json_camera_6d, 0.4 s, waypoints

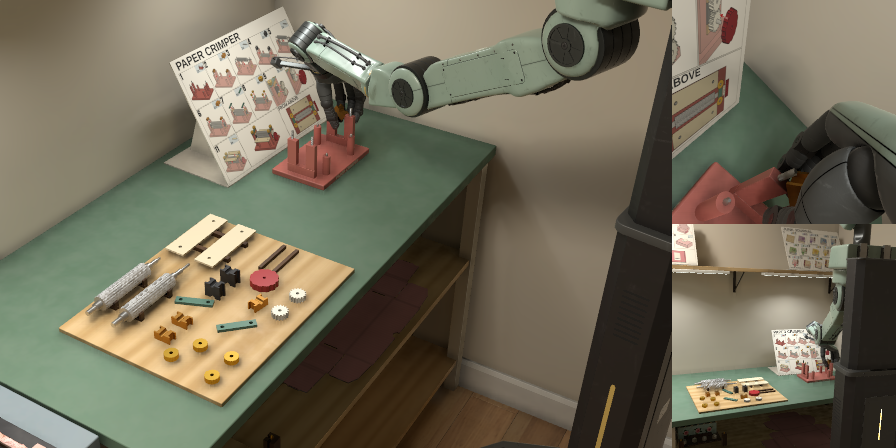R 6 -249 2219, 10 87 47, 47 -46 75, 18, tips 19 38 148, 27 76 149, 5 76 149, -16 73 145. Base. Camera 1099, 3 -83 -55
{"arm": {"position": [0.006, -0.249, 2.219], "rotation": [-0.874, -0.147, 0.462, 0.474, -0.463, 0.749], "gripper": 0.018, "thumb": [0.019, 0.038, 0.148], "index": [0.027, 0.076, 0.149], "middle": [0.005, 0.076, 0.149], "ring": [-0.016, 0.073, 0.145]}, "base": [0.000, 0.000, 0.000]}

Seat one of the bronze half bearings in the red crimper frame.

{"arm": {"position": [0.007, -0.261, 2.211], "rotation": [-0.873, -0.146, 0.465, 0.476, -0.462, 0.749], "gripper": 0.030, "thumb": [0.019, 0.032, 0.149], "index": [0.027, 0.081, 0.150], "middle": [0.005, 0.081, 0.150], "ring": [-0.016, 0.081, 0.146]}, "base": [0.000, 0.000, 0.000]}
